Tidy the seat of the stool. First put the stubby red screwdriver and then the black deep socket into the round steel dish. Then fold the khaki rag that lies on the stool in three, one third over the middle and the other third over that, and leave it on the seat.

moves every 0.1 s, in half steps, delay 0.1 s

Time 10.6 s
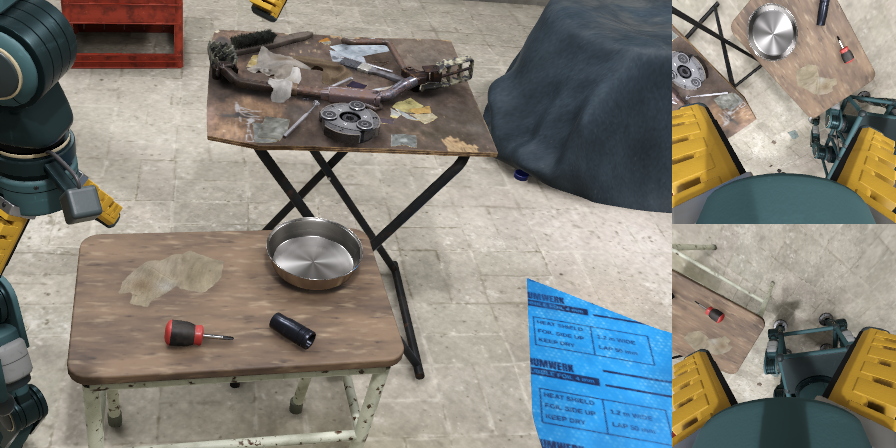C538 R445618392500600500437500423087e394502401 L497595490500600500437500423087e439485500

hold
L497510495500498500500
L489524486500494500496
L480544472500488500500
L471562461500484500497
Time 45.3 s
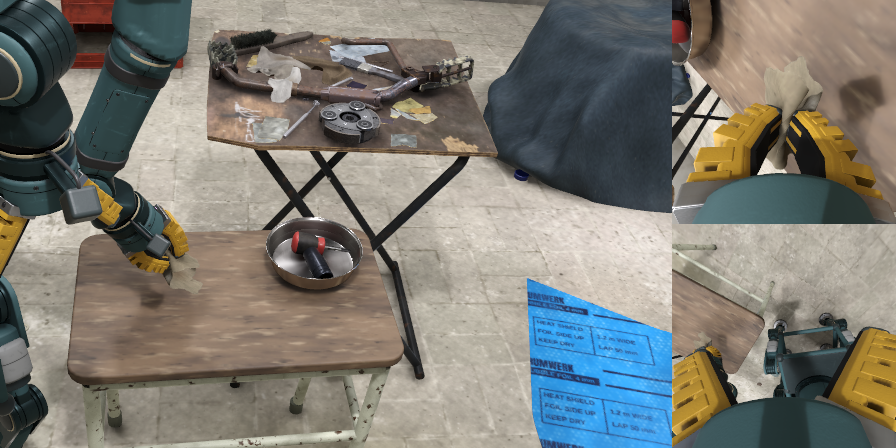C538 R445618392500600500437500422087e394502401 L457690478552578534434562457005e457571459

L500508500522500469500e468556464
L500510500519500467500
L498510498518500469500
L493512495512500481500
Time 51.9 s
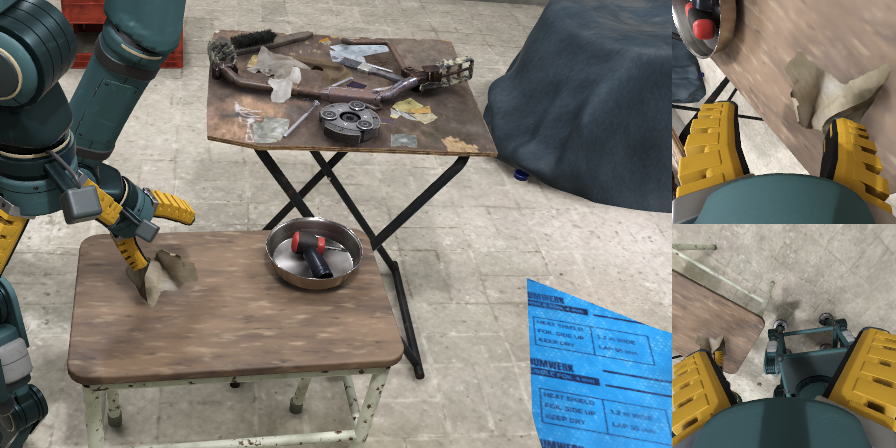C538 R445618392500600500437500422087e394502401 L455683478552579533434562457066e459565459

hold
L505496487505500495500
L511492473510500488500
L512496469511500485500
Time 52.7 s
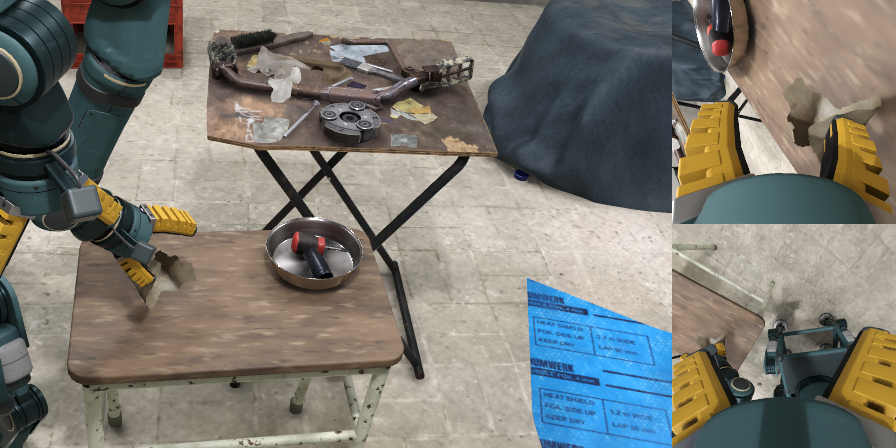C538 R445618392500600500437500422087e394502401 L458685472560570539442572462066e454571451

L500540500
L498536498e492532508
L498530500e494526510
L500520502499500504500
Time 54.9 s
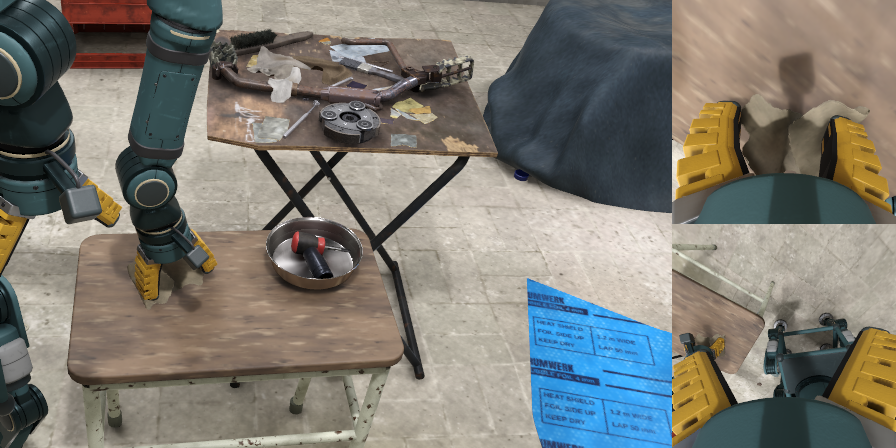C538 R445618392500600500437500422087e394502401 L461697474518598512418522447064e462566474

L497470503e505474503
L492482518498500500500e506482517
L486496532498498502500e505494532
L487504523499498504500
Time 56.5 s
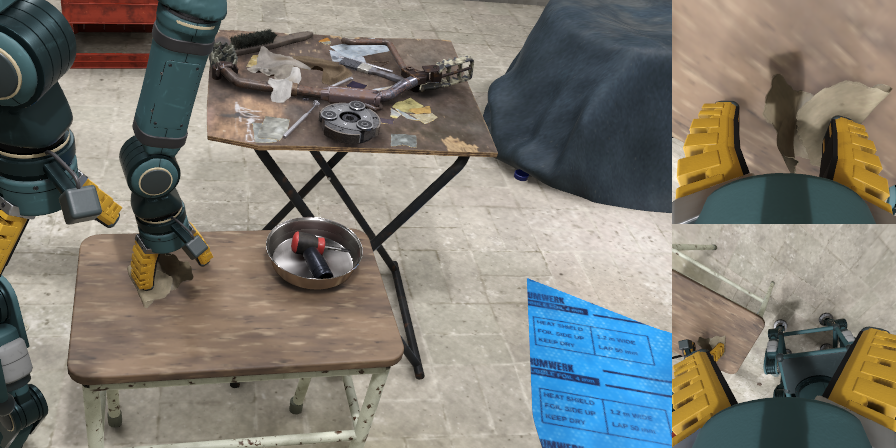C538 R445618392500600500437500422087e394502401 L458698479513599509417515446065e463566481

hold
hold
hold
hold
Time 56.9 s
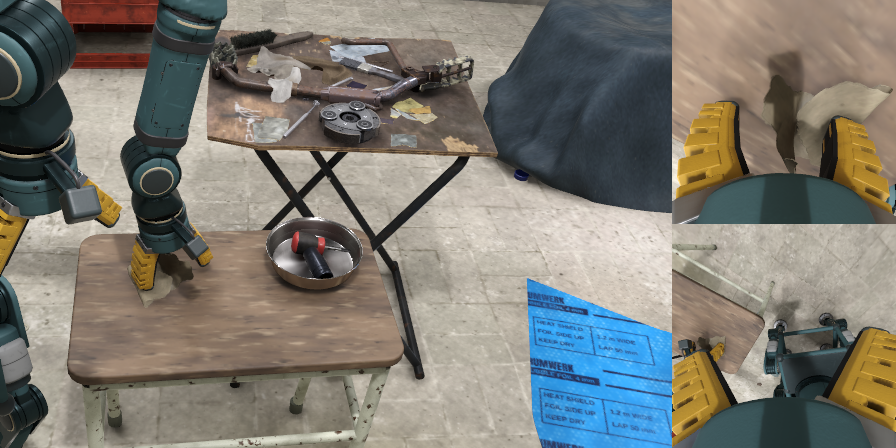C538 R445618392500600500437500422087e394502401 L459698479512599508417515446065e463566481

hold
hold
hold
L500506500502500498487
L498504498501500496500
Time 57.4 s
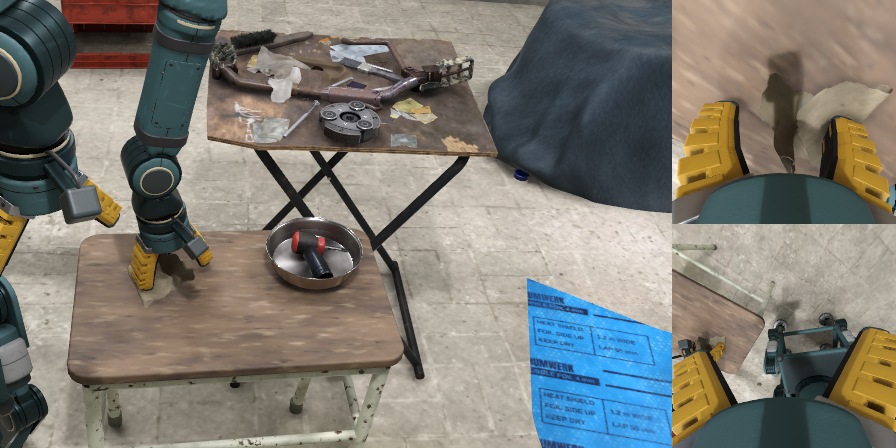C538 R445618392500600500437500422087e394502401 L459698479512599508417515446065e463566481

L495504497503500493477
L493504495505500493500
L488504492505500493489
L486504491505500493500
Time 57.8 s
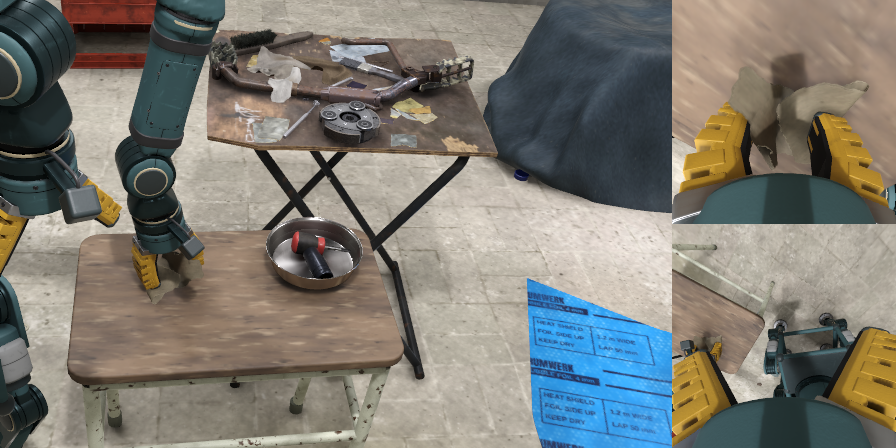C538 R445618392500600500437500422087e394502401 L458698478515598509417517446044e463566480

L486502493506500490490
L484500493506500490500
L486500493507500492490
L488502490505500493500
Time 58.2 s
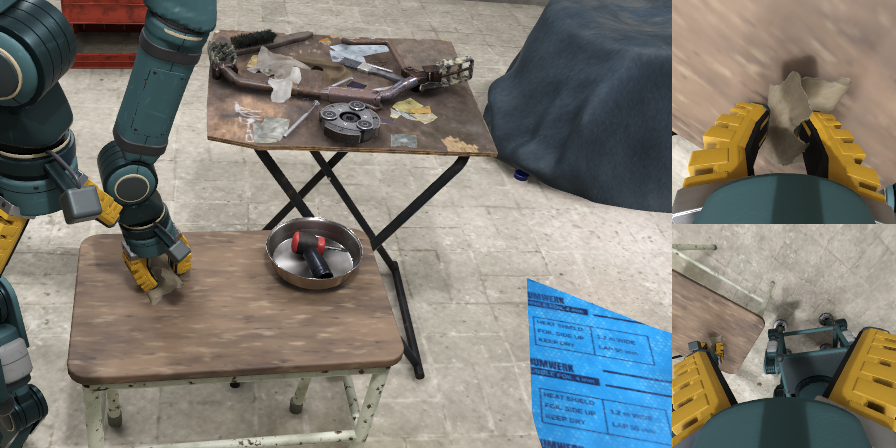C538 R445618392500600500437500422087e394502401 L455698477520597513419524447027e462568477

L488504492503500495496
L489504494
L491506496499500504500
L495508497493500514500
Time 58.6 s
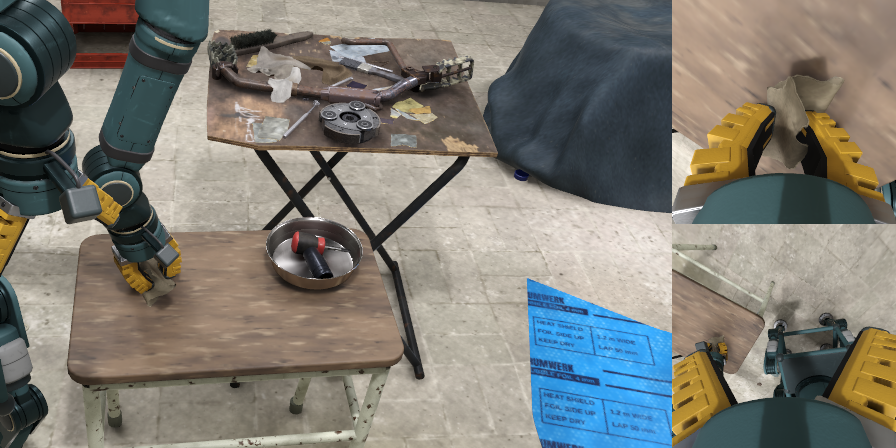C538 R445618392500600500437500422087e394502401 L452698475523596515419527448018e461569474

L500510502487500523500
L503514503482500529500
L505514503480500531500
L505512505480500531500
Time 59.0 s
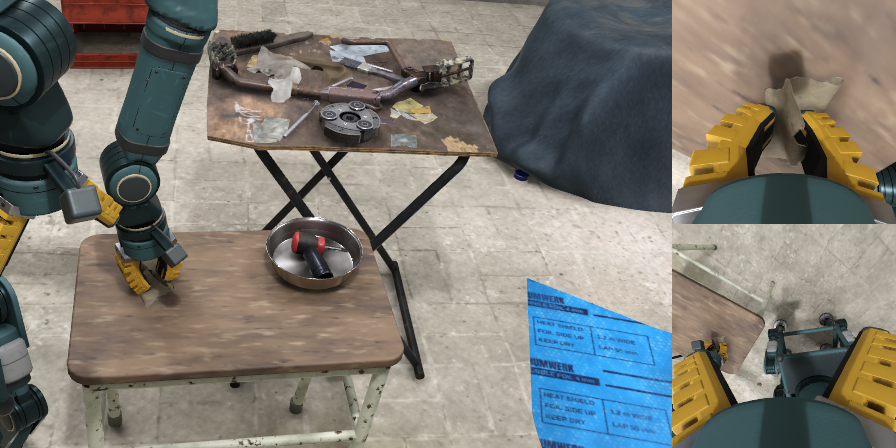C538 R445618392500600500437500422087e394502401 L452699475509599506416510446017e462568480

L505510505482500529500
L503508503482500529500
L502506502482500529500
L503504503481500527500
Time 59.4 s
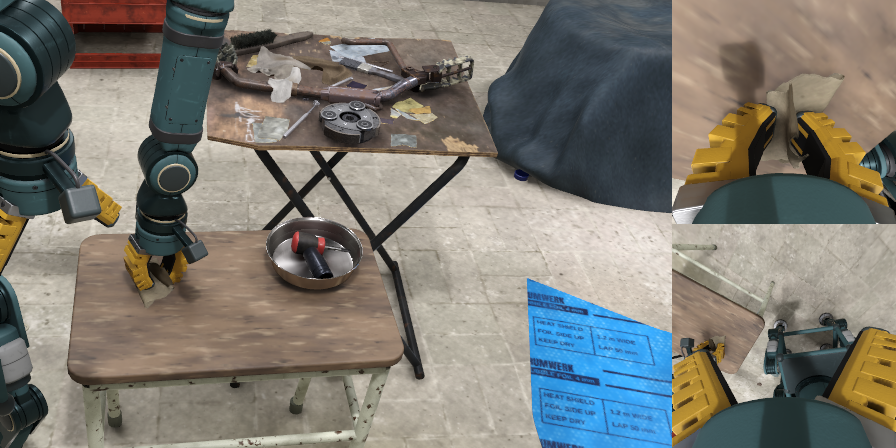C538 R445617392500600500437500422087e394502401 L453699475488599492417485446016e463567487

L505502505485500524500
L503488503495500507500
L498472500505500493500
L498456498504500491500
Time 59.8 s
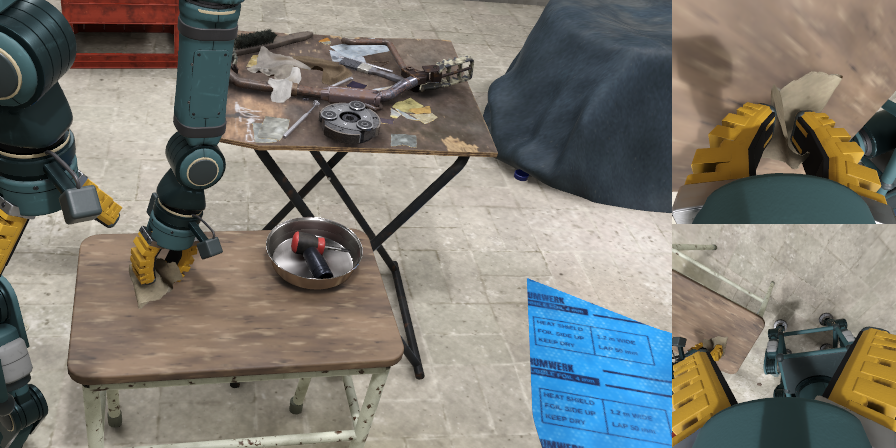C538 R445618392500600500437500422087e394502401 L453697476475595484420470448018e463566490

L498452498
L500470500
hold
hold
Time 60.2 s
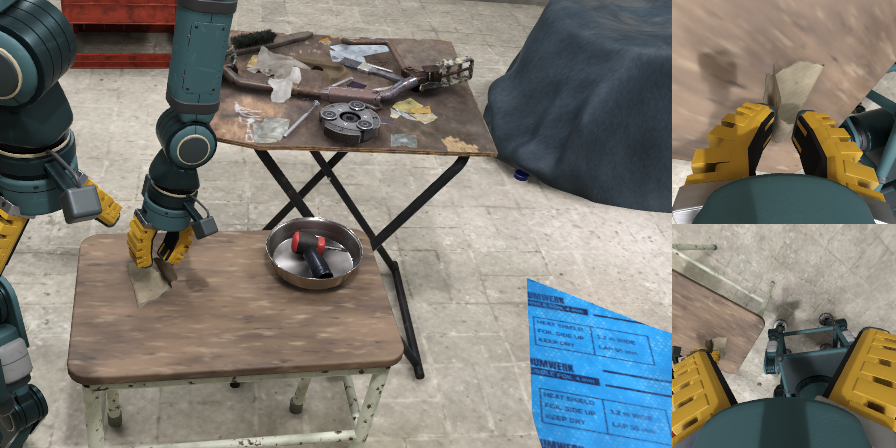C538 R445618392500600500437500422087e394502401 L453689476479597486419475448018e464558491

hold
L500500500
hold
L500498500500500502500
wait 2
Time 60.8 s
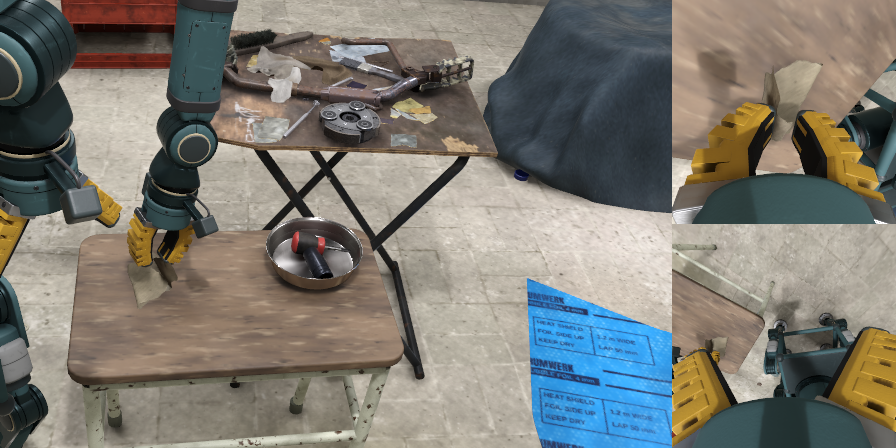C538 R445618392500600500437500422087e394502401 L453689476478597486419474448018e464557490

hold
L502498500498514502523
L506496499495526507500
L507492494491520516500
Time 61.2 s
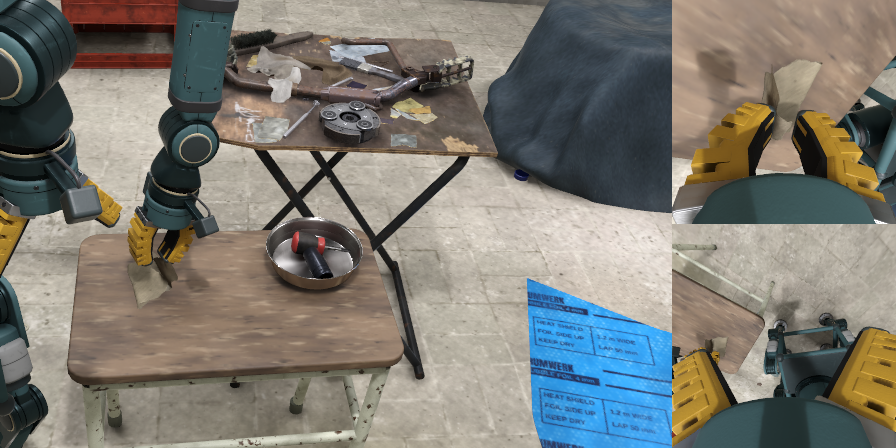C538 R445618392500600500437500422087e394502401 L453688476477596486417473451018e464557489

L508492492487508525500
L511492485486502530500
L510496481488500529500
L500502482490500521500
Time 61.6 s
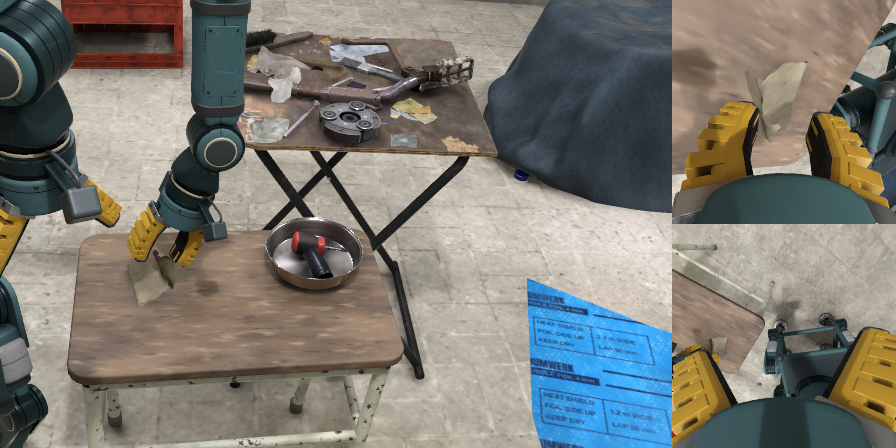C538 R445618392500600500437500422087e394502401 L455687474461590481419456462043e464559488

L487512486492500512500
L481520490
L484526491500500502500
L489528494
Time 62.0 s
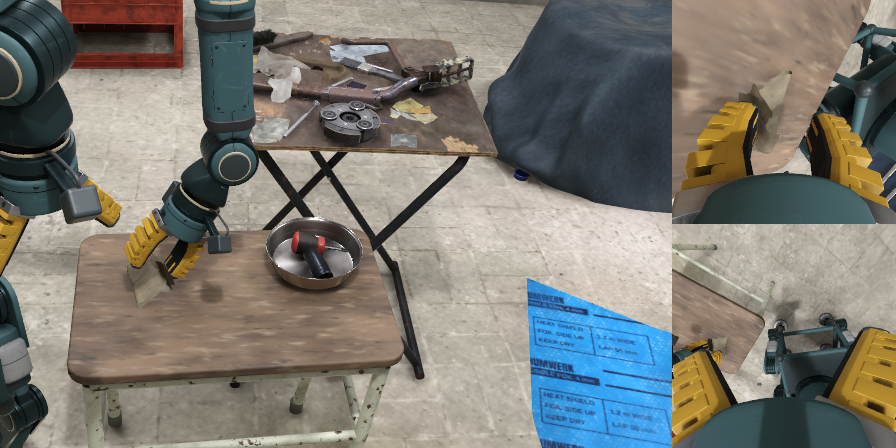C538 R445618392500600500437500422087e394502401 L453689470451584477424446464043e463566487

L491528496
L493528497
L496524499500500498500
L496518499504500491500
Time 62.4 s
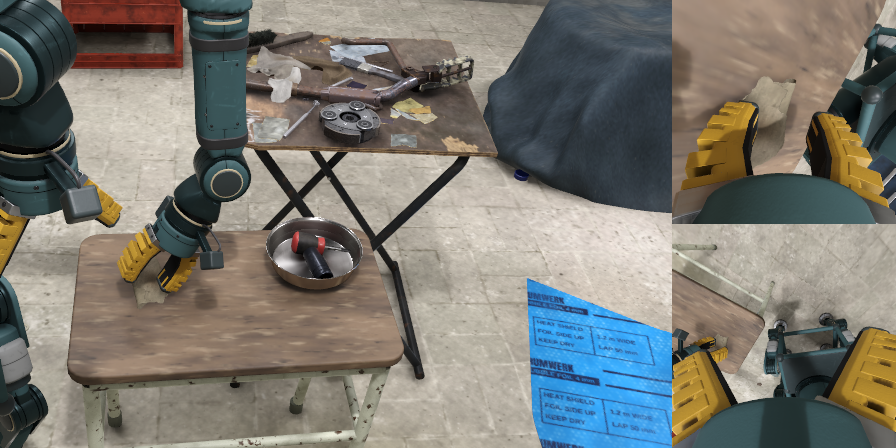C538 R445618392500600500437500422087e394502401 L451695469451584477424446464043e462571487

L493518497507500484500
L493518497510500479500
L491518496511500477500
L489518496511500475500
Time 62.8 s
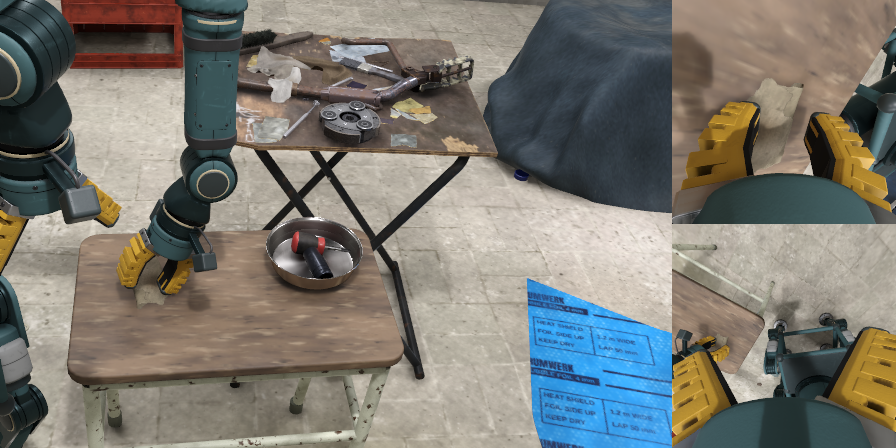C538 R445618392500600500437500422087e394502401 L451696469461590482418457461041e462568485

L489520496511500475500
L489520496512500473500
L491514496511500475500
L493488497505500493500
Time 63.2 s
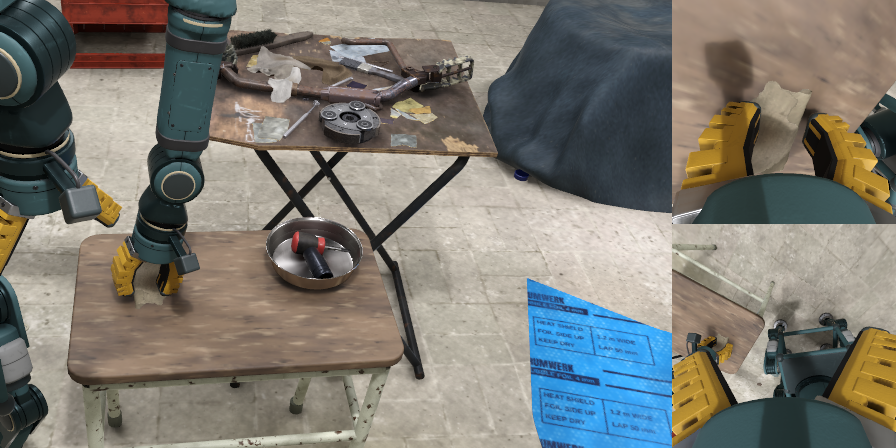C538 R445618392500600500437500422087e394502401 L450698469484598492411482458040e463566480

L496462501496500509500
L502446502495500513500
L502444502494500511500
L500466500
